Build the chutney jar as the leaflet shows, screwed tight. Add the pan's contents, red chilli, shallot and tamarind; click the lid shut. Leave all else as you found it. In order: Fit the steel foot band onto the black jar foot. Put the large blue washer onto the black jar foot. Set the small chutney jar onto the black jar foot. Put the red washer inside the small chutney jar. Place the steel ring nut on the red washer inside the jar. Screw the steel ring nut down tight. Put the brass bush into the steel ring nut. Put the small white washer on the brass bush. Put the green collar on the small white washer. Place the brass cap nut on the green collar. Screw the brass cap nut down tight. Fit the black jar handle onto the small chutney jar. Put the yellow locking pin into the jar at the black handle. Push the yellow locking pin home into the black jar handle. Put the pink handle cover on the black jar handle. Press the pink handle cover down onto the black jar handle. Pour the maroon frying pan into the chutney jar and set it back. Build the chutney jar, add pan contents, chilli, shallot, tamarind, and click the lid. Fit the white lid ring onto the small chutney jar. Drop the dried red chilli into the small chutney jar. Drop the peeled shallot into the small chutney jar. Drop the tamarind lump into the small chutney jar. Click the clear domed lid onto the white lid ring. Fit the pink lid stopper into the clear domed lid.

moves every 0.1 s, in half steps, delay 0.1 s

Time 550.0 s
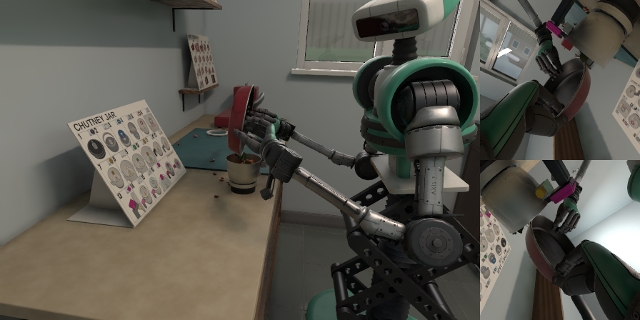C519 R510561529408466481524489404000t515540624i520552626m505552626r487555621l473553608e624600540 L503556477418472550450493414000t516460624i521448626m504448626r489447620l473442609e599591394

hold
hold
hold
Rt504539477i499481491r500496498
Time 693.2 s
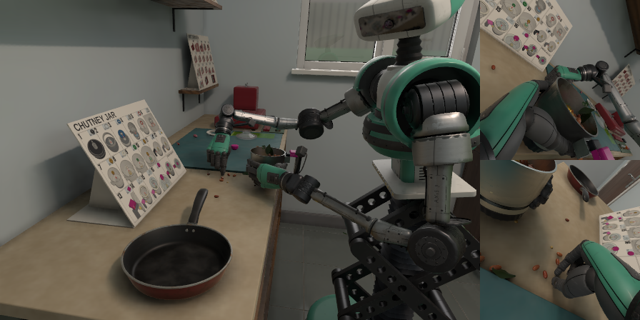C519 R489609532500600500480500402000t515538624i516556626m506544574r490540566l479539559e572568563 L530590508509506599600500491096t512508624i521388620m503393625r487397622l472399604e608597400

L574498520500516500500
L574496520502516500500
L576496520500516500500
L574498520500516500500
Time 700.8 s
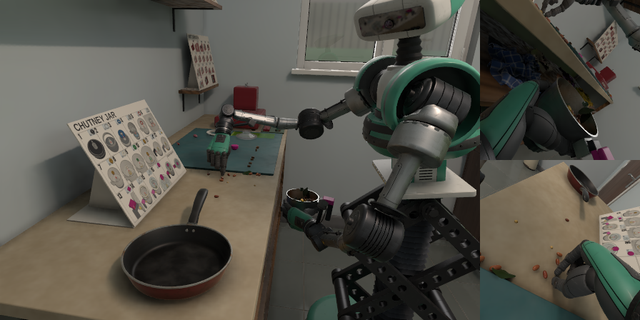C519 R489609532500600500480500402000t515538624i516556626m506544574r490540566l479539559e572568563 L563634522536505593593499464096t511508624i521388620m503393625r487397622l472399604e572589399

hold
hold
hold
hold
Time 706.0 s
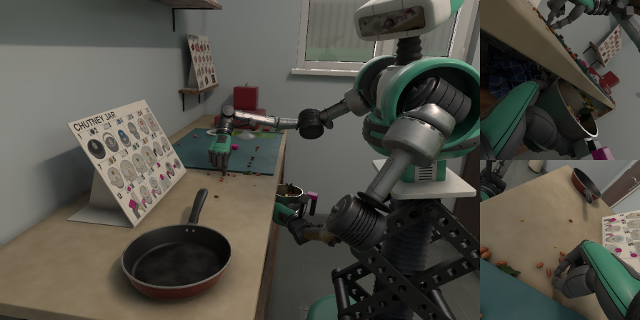C519 R490609533500600500484500401000t515538624i516556626m506544574r490540566l479539559e572568564 L549632525536504593593499464096t511508624i521388620m503393625r487397622l472399604e564586403

hold
hold
hold
hold
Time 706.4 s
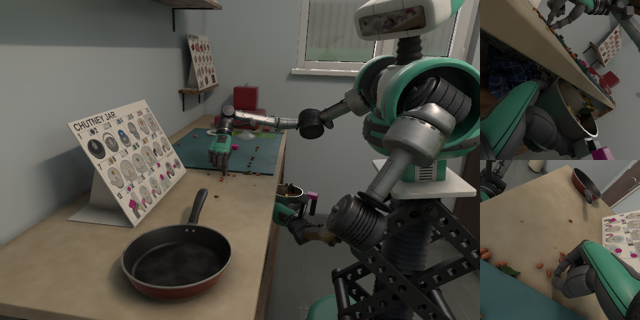C519 R490609533500600500484500401000t515538624i516556626m506544574r490540566l479539559e573568564 L549632525536504593593499465096t511508624i521388620m503393625r487397622l472399604e564586403

hold
hold
hold
hold
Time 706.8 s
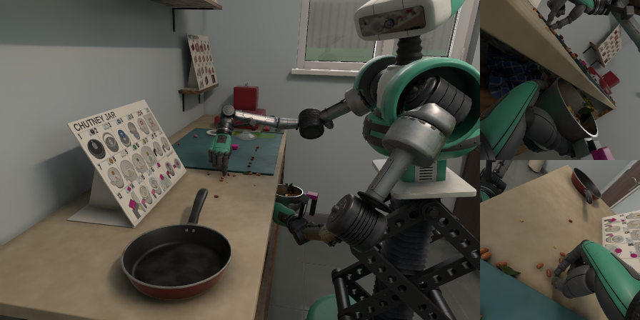C519 R490609533500600500484500401000t515538624i516556626m506544574r490540566l479539559e573568564 L549632525536504593593499465096t511508624i521388620m503393625r487397622l472399604e564586403

hold
hold
hold
hold
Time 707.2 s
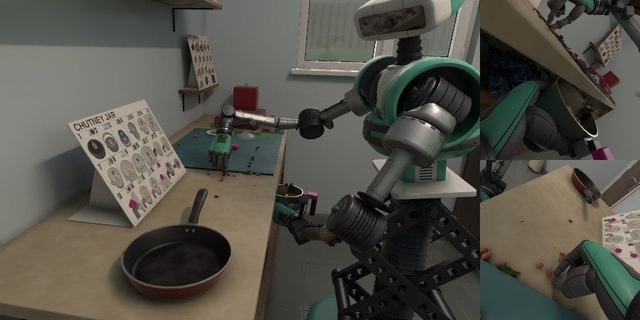C519 R490609533500600500484500401000t515538624i516556626m506544574r490540566l479539559e573568564 L549632525536504593593499465096t511508624i521388620m503393625r487397622l472399604e564586403

hold
hold
hold
hold
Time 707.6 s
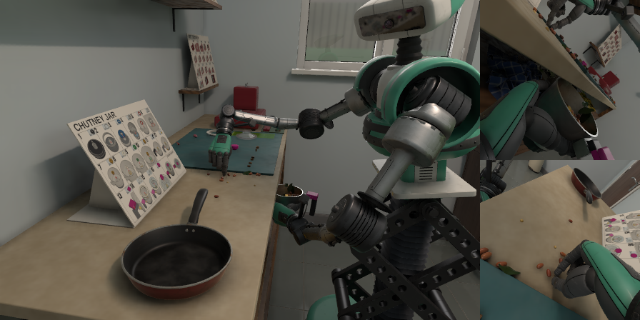C519 R490609533500600500484500401000t515538624i516556626m506544574r490540566l479539559e573568564 L549632525536504593593499465096t511508624i521388620m503393625r487397622l472399604e564586403

hold
hold
hold
hold
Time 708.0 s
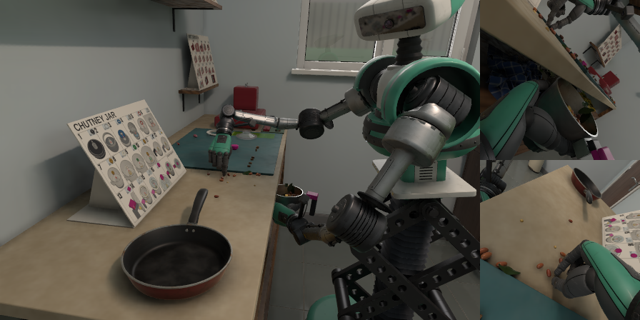C519 R490609533500600500484500401000t515538624i516556626m506544574r490540566l479539559e573568564 L549632525536504593593499465096t511508624i521388620m503393625r487397622l472399604e564586403

hold
hold
hold
hold
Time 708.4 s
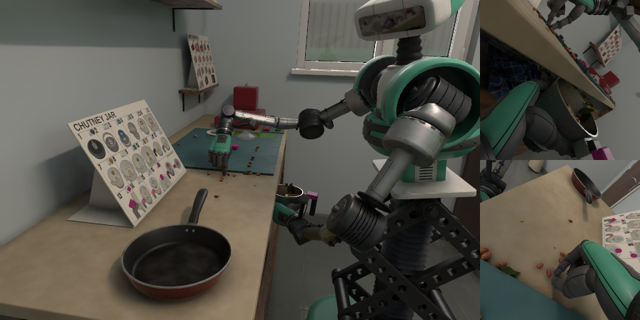C519 R490609533500600500484500401000t515538624i516556626m506544574r490540566l479539559e573568564 L549632525536504593593499465096t511508624i521388620m503393625r487397622l472399604e564586403

hold
hold
hold
hold
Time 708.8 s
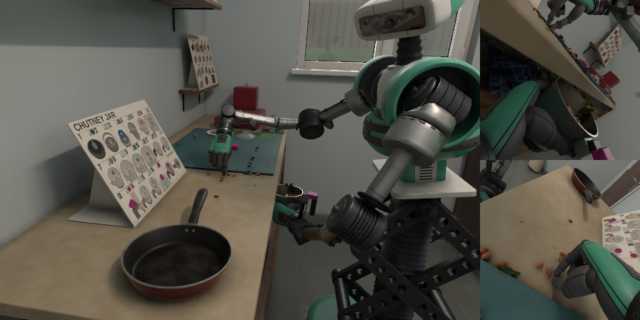C519 R490609533500600500484500401000t515538624i516556626m506544574r490540566l479539559e573568564 L549632525536504593593499465096t511508624i521388620m503393625r487397622l472399604e564586403

hold
hold
hold
hold
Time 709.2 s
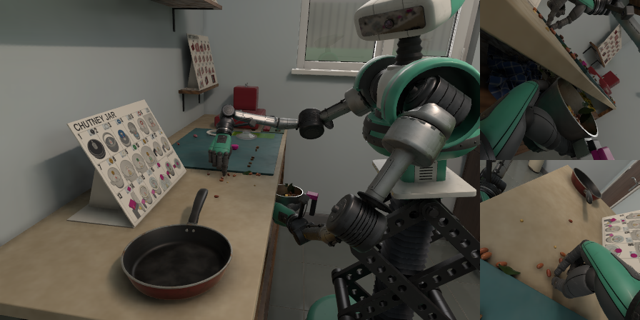C519 R490609533500600500484500401000t515538624i516556626m506544574r490540566l479539559e573568564 L549632525536504593593499465096t511508624i521388620m503393625r487397622l472399604e564586403

hold
hold
hold
hold
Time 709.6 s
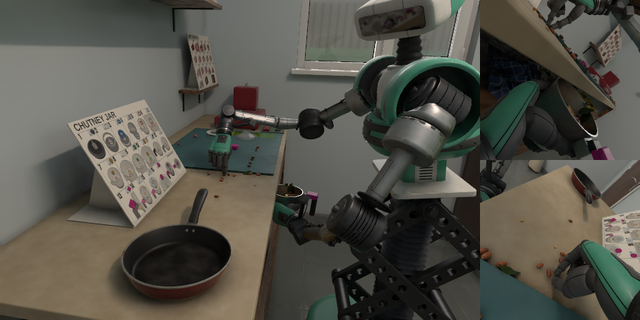C519 R490609533500600500484500401000t515538624i516556626m506544574r490540566l479539559e573568564 L549632525536504593593499465096t511508624i521388620m503393625r487397622l472399604e564586403

hold
hold
hold
hold
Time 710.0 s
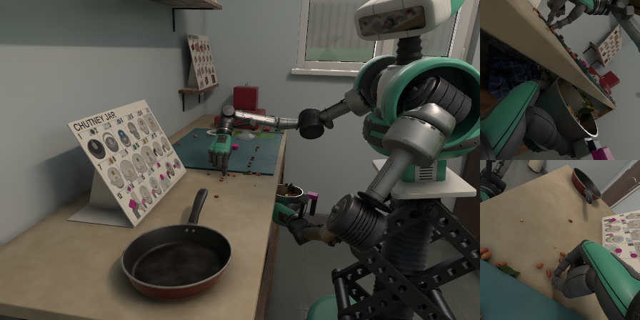C519 R490609533500600500484500401000t515538624i516556626m506544574r490540566l479539559e573568564 L549632525536504593593499465096t511508624i521388620m503393625r487397622l472399604e564586403

hold
hold
hold
hold
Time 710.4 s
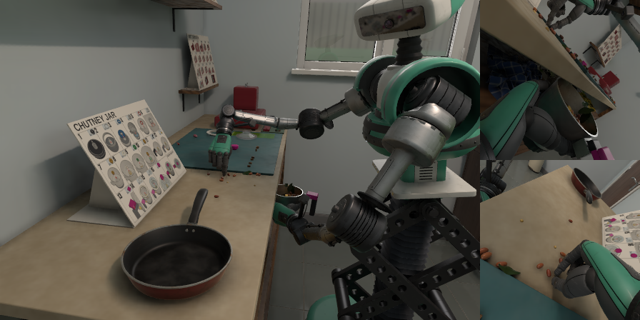C519 R490609533500600500484500401000t515538624i516556626m506544574r490540566l479539559e573568564 L549632525536504593593499465096t511508624i521388620m503393625r487397622l472399604e564586403

hold
hold
R504500500
R510500499
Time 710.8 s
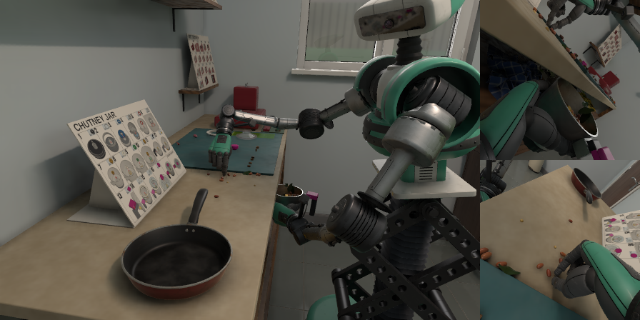C519 R490609533500600500484500401000t515538624i516556626m506544574r490540566l479539559e573568564 L549632525536504593593499465096t511508624i521388620m503393625r487397622l472399604e564586403

R520500496
R530502494
R538502493
R546502492
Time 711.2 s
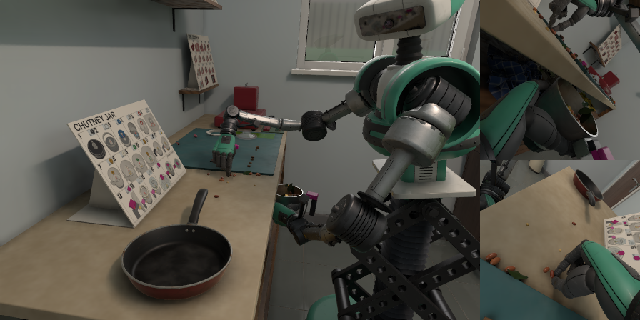C519 R495610532500600500483500401000t515538624i516555625m506544574r490540566l479539559e576570566 L549632525536504593593499464096t511508624i521388620m503393625r487397622l472399604e564586403

R549502490i499501500
R551502490
R551502490
R551502490
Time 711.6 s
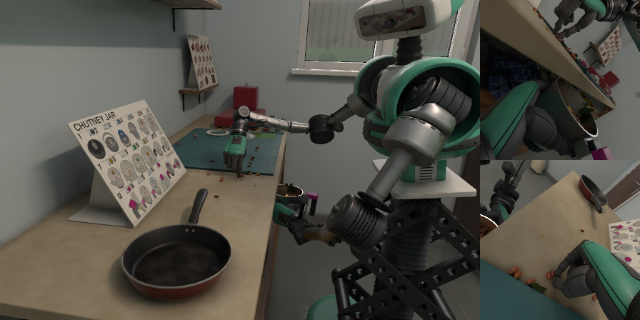C519 R505609531499600500483500401000t515538624i516556625m506544575r490540566l479539559e584574570 L549632525536504593593499464096t511508624i521388620m503393625r487397622l472399604e564586403

R551502490
R551502490
R551502490
R551502490
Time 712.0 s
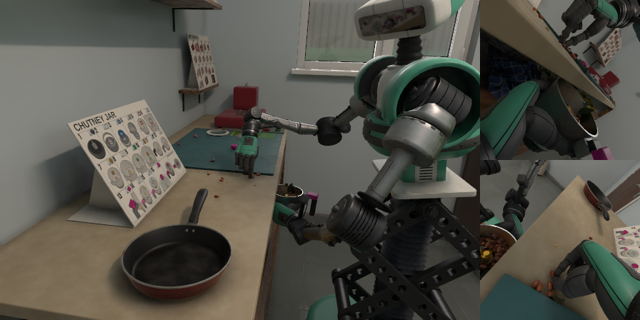C519 R515609529499600500483500401000t515538624i516556625m506544575r490540566l479539559e593577574 L549632525536504593593499464096t511508624i521388620m503393625r487397622l472399604e564586403

R551502490
R551502490
R551502490
R551502490i499501501
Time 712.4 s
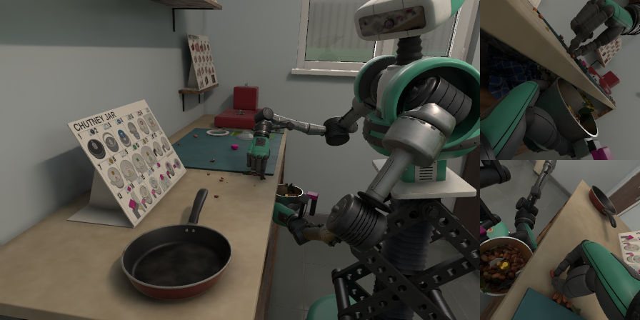C519 R525609527499600500483500401000t515538624i516556625m506544575r490540566l479539559e602578577 L549632525536504593593499464096t511508624i521388620m503393625r487397622l472399604e564586403

R547502490
R542502493
R534502495502500498500
R526502496
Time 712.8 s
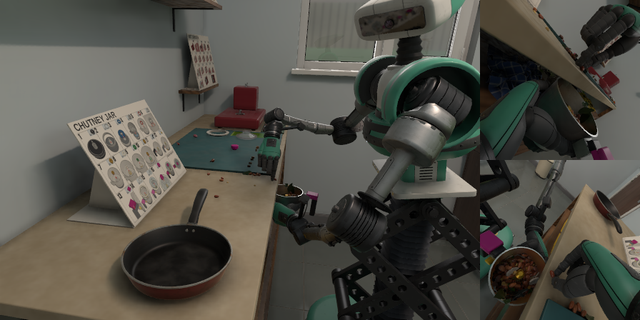C519 R535609525499600500483500401000t515538624i516556626m506544575r490540566l479539559e610578580 L549632525536504593593499464096t511508624i521388620m503393625r487397622l472399604e564586403

R516502497
R508502497500500500500i500501499
hold
hold
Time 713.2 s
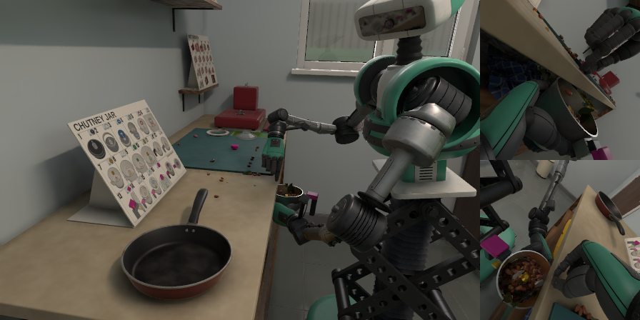C519 R537609525500600500483500401000t515538624i516556626m506544575r490540566l479539559e612577581 L549632525536504593593499465096t511508624i521388620m503393625r487397622l472399604e564586403

hold
hold
hold
hold
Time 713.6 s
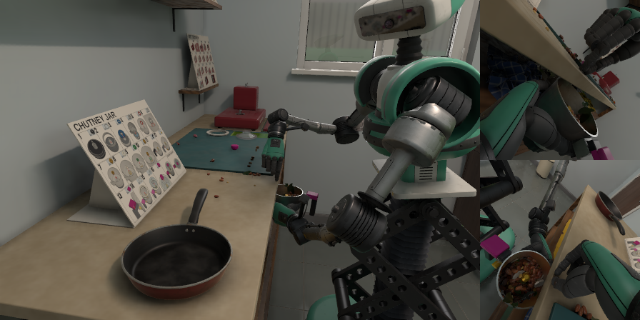C519 R537609525500600500483500401000t515538624i516557625m506544575r490540566l479539559e613577581 L549631525536504593593499465096t511508624i521388620m503393625r487397622l472399604e564586403

hold
Ri499500500
hold
hold
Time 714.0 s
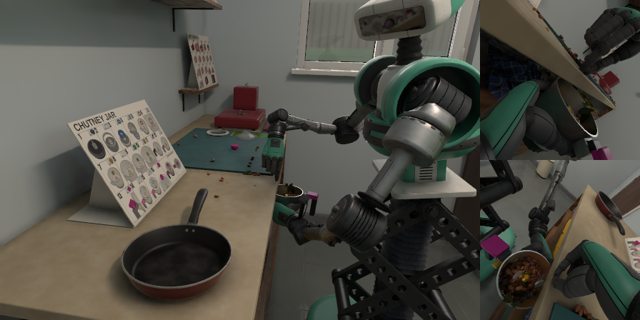C519 R537609525500600500483500401000t515538624i516556625m506544575r490540566l479539559e613577581 L549632525536504593593499465096t511508624i521388620m503393625r487397622l472399604e564586403

Ri500500501
hold
R502502500i500500501
hold
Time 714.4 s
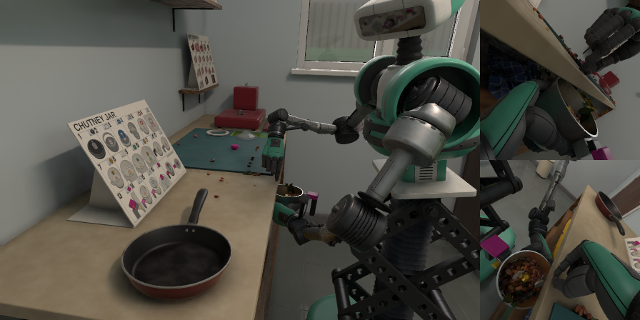C519 R537609525500600500483500401000t515538624i516556626m506544575r490540566l479539559e613577581 L549631525536504593593499465096t511508624i521388620m503393625r487397622l472399604e564586403

hold
hold
hold
hold
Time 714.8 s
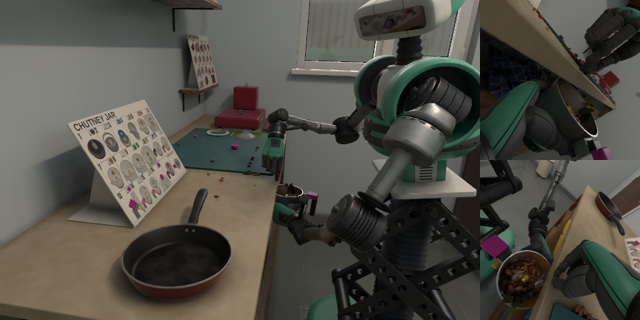C519 R537609525500600500483500401000t515538624i516555626m506544575r490540566l479539559e613577581 L549632525536504593593499465096t511508624i521388620m503393625r487397622l472399604e564586403

hold
Ri499501499
hold
hold
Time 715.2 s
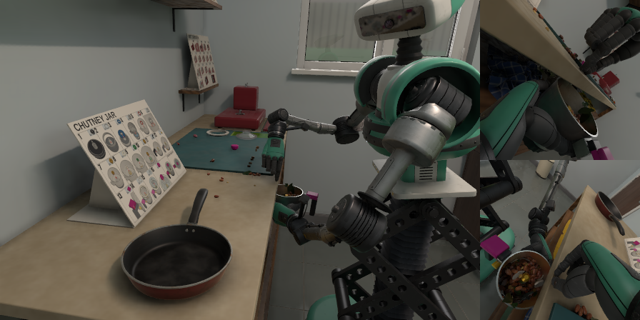C519 R537609525500600500483500401000t515538624i516556626m506544575r490540566l479539559e613577581 L549632525536504593593499465096t511508624i521388620m503393625r487397622l472399604e564586403

hold
hold
Rt501504499i501497499m500500499
Rt501509497i501491497m500500497r500500498l500500498
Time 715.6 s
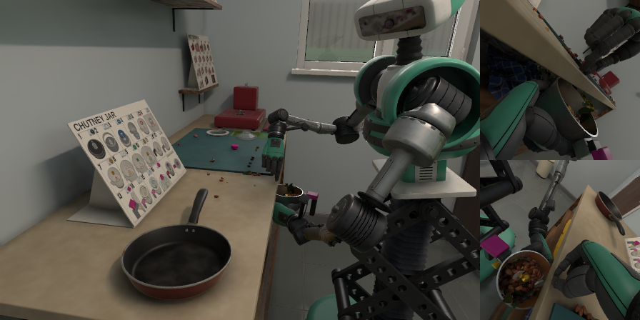C519 R537609525500600500483500401000t515538624i516556625m506544575r490540566l479539559e613577581 L549631525536504593593499465096t511508624i521388620m503393625r487397622l472399604e564586403

Rt501514495i502487495r500500497
Rt501511496m500500497l501500497
Rm500500497r500500497l501501497
Rt500495501i499504501m500500503r500500503l500500502
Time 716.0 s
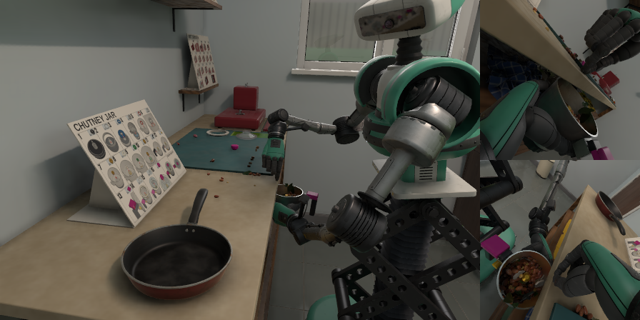C519 R537609525500600500483500401000t515542623i517553624m506544571r490540563l479539557e613577581 L549631525536504593593499465096t511508624i521388620m503393625r487397622l472399604e564586403

Rt501500500i500499500m500500503r500500503
Rt501506498i501495498m500500499r500501500l500500501
Rt502512496i502490496r500500497l501500497
Rt501511496r500500497l501501497
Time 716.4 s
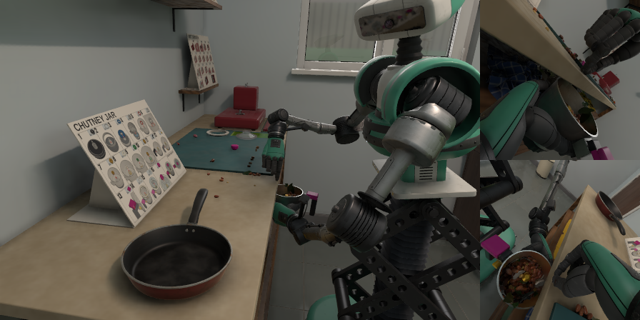C519 R537609525500600500483500401000t515542623i517553624m507544572r490541564l478539558e613577581 L549632525536504593593499465096t511508624i521388620m503393625r487397622l472399604e564586403

Rt501509497i501491497m500500497r500500497l501501498
Ri501492497m500500497r500500497l501501498
Rt501508497m500500497r500500497l500500498
Rt500496501i500504501m500501504r500500503l500500502
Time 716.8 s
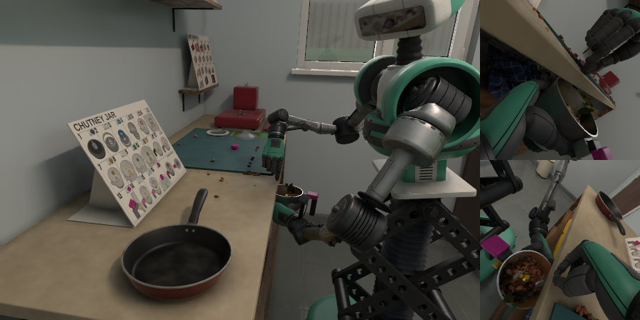C519 R537609525500600500483500401000t515542623i517552624m507544568r490540560l479540555e613577581 L549631525536504593593499465096t511508624i521388620m503393625r487397622l472399604e564586403

Rl500499503
Ri499503501
Ri499503501m500499503r500500502l500500502
Rt500498501r500500502l500500502
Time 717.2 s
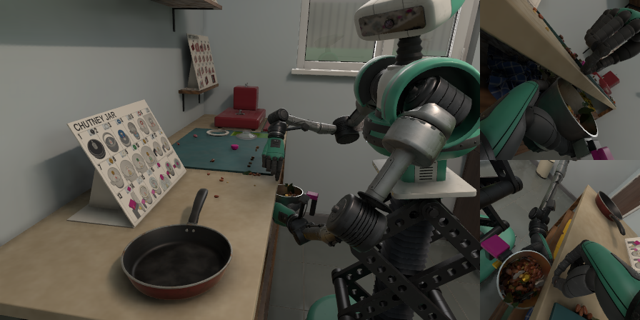C519 R537609525500600500483500401000t515539624i517554625m507545572r490540563l479539557e613577581 L549631525536504593593499465096t511508624i521388620m503393625r487397622l472399604e564586403

Rt500498501r500500502
Rt500497501i499503502r500500502
Rl500500501
Ri499503501
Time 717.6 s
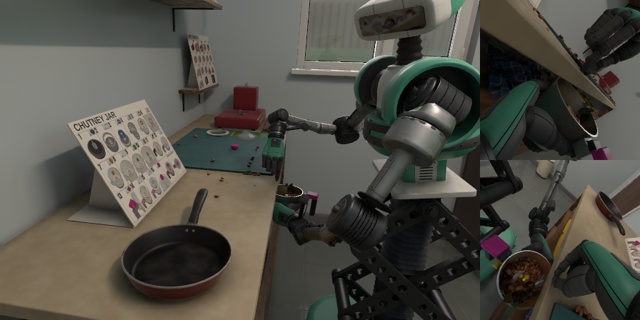C519 R537609525500600500483500401000t515538624i516554625m507543574r490540566l478539559e613577581 L549631525536504593593499465096t511508624i521388620m503393625r487397622l472399604e564586403

Rt500499500i499504501
Rt500501500i499505501
hold
R500496500
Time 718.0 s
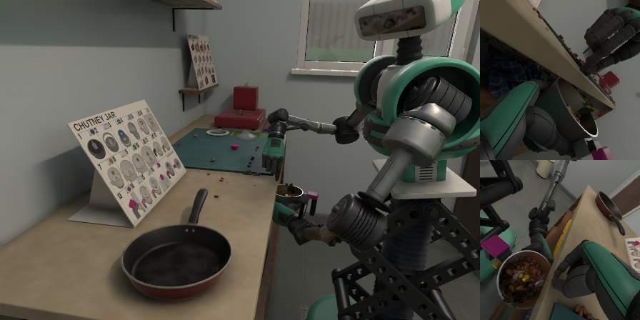C519 R537609525500600500483500401000t515537625i516554626m507543574r490540566l478539560e613577581 L549631525536504593593499465096t511508624i521388620m503393625r487397622l472399604e564586403

R494488500i499505501
R484480503i500502500
R461482511i500498499
R436488521
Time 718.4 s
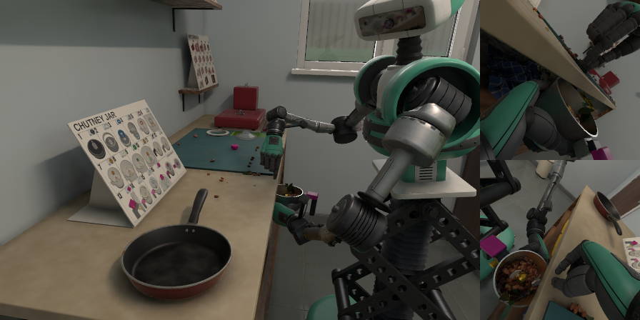C519 R535606525500600500483500401000t515538625i516559626m507543574r490540566l478539560e611577581 L549631525536504593593499465096t511508624i521388620m503393625r487397622l472399604e564586403

R414494527
R402496530i500499500
R402498530
R410500529
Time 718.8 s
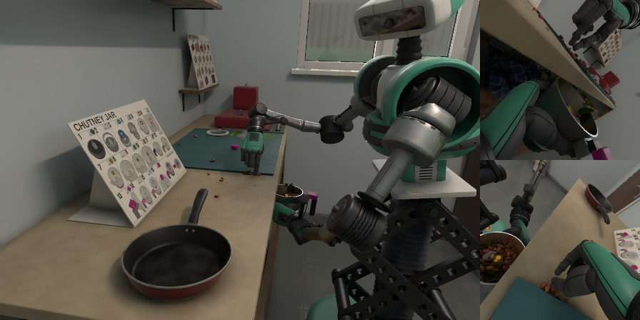C519 R516606531501600500483500401000t515538625i516557626m507543574r490540566l478539560e597576577 L549632525535504593593499465096t511508624i521388620m503393625r487397622l472399604e565586403

R432506524
R455512516
R479516508500502502500
R494516500
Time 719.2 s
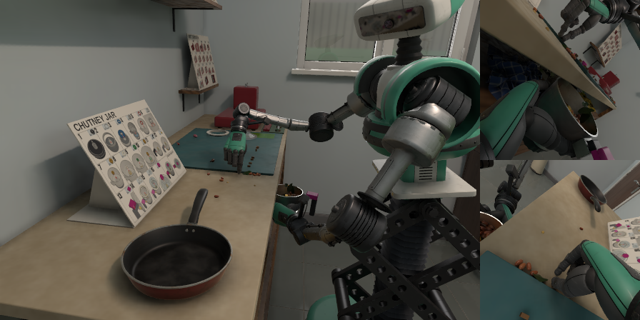C519 R503608535501600500483500401000t515538625i516556626m507543574r490540566l478539560e585573572 L549632525535504593593499465096t511508624i521388620m503393625r487397622l472399604e565586403

R502510500
hold
hold
hold
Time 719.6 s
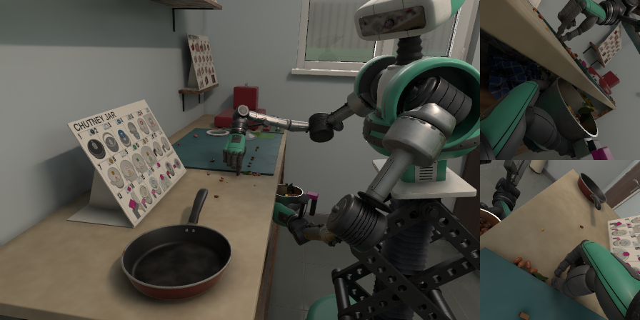C519 R503609535500600500483500402000t515538625i516556626m507543574r490540566l478539560e584573571 L549631525536504593593499465096t511508624i521388620m503393625r487397622l472399604e565586403

hold
hold
hold
hold
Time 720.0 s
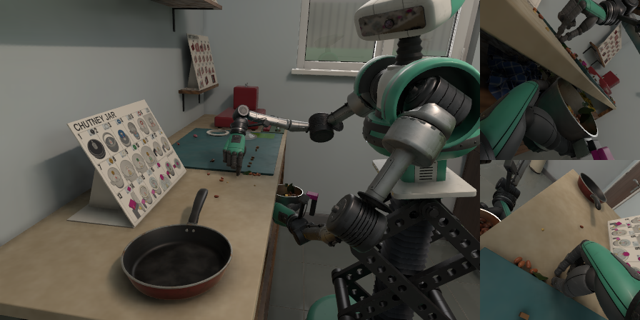C519 R503609535500600500482500402000t515538625i516556626m507543574r490540566l478539560e584573571 L549632525536504593593499465096t511508624i521388620m503393625r487397622l472399604e564586403

Ri500499499
hold
hold
hold
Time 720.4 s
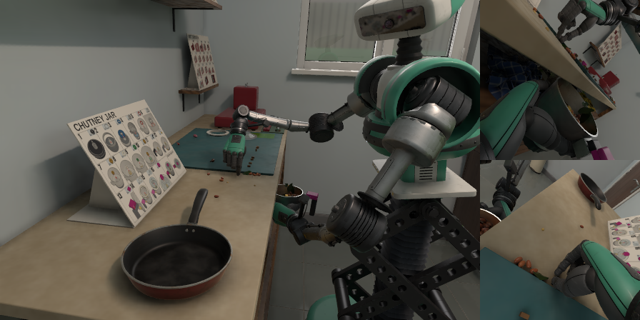C519 R503609535500600500482500402000t515538625i516555625m507543574r490540566l478539560e585573571 L549631525536504593593499465096t511508624i521388620m503393625r487397622l472399604e564586403

Ri500501501
hold
hold
hold
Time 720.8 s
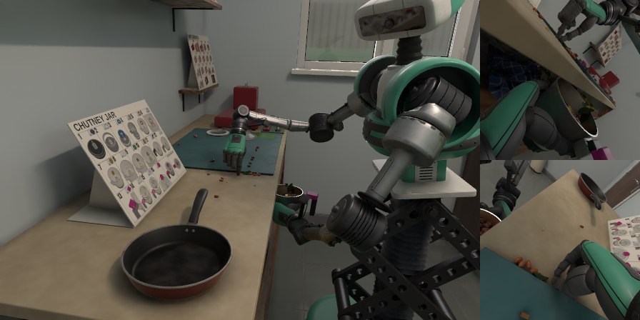C519 R503609535500600500482500402000t515538625i516555626m507543574r490540566l478539560e585573572 L549631525536504593593499465096t511508624i521388620m503393625r487397622l472399604e564586403

hold
hold
hold
hold
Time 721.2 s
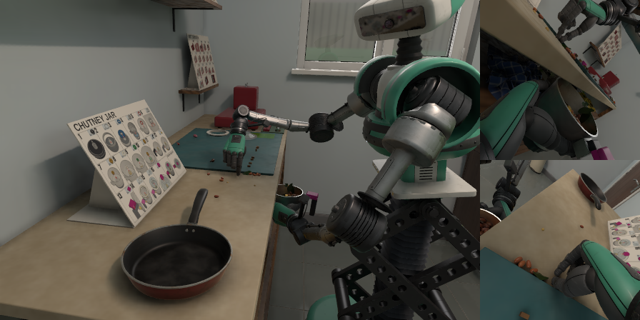C519 R503609535500600500482500402000t515538625i516555626m507543574r490540566l478539560e585573572 L549632525536504593593499465096t511508624i521388620m503393625r487397622l472399604e564586403

hold
hold
Ri499501500
hold
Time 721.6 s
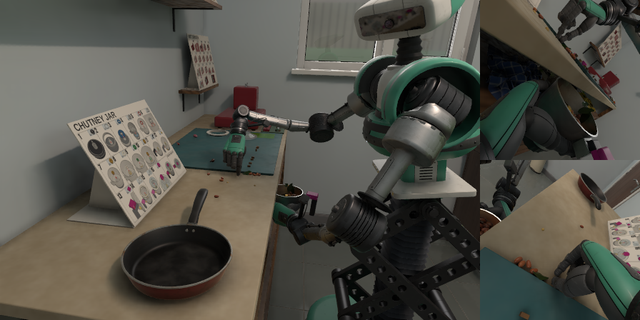C519 R503609535500600500482500402000t515538625i516555626m507543574r490540566l478539560e585573572 L549632525536504593593499465096t511508624i521388620m503393625r487397622l472399604e564586403

Ri499502500
hold
hold
hold
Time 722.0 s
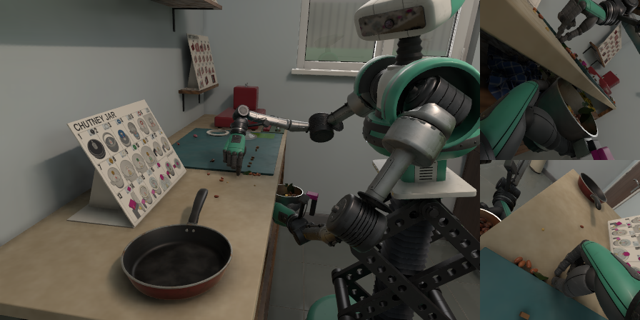C519 R503609535500600500482500402000t515538625i516556625m507543574r490540566l478539560e585573572 L549632525536504593593499465096t511508624i521388620m503393625r487397622l472399604e564586403

Rt500499499
hold
hold
hold
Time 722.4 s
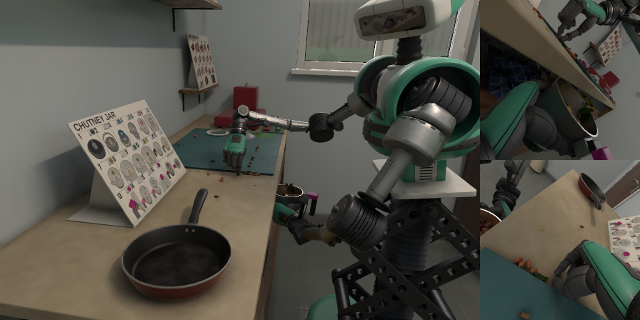C519 R503609535500600500482500402000t515537624i516556625m507543574r490540566l478539560e585573572 L549632525536504593593499465096t511508624i521388620m503393625r487397622l472399604e564586403

Rt500500501
Rt500501501
hold
hold
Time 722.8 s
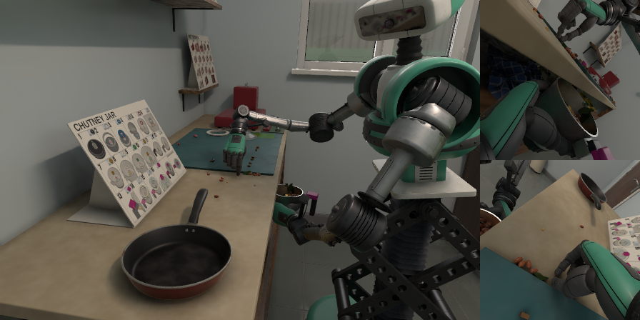C519 R503609535500600500482500402000t515537625i516556625m507543574r490540566l478539560e585573572 L549631525536504593593499465096t511508624i521388620m503393625r487397622l472399604e564586403

hold
Ri500500501
hold
hold
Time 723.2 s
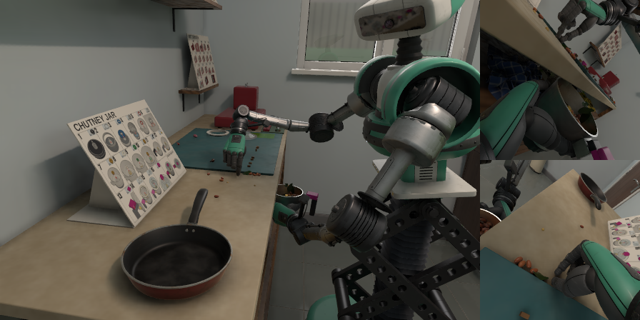C519 R503609535500600500482500402000t515538625i516556626m507543574r490540566l478539560e585573572 L549631525536504593593499465096t511508624i521388620m503393625r487397622l472399604e564586403

hold
hold
Ri499501500
Ri499501499
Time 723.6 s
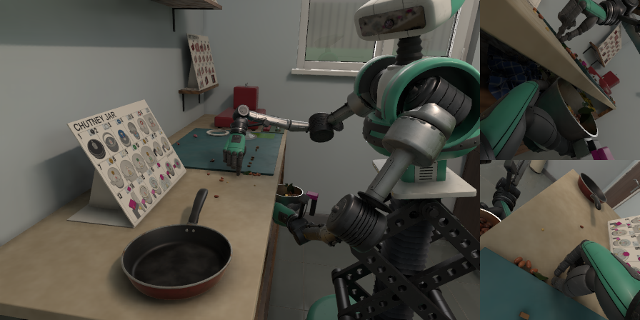C519 R503609535500600500482500402000t515538625i516555626m507543574r490540566l478539560e585573572 L549631525536504593593499465096t511508624i521388620m503393625r487397622l472399604e564586403

Ri500501499
hold
hold
hold
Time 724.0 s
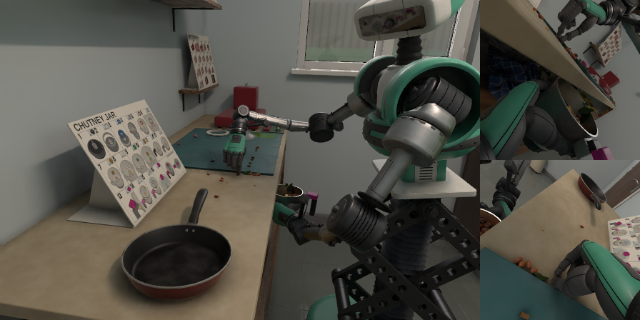C519 R503609535500600500482500402000t515538625i516556625m507543574r490540566l478539560e585573571 L549631525536504593593499465096t511508624i521388620m503393625r487397622l472399604e564586403

hold
Rt500499500
hold
hold
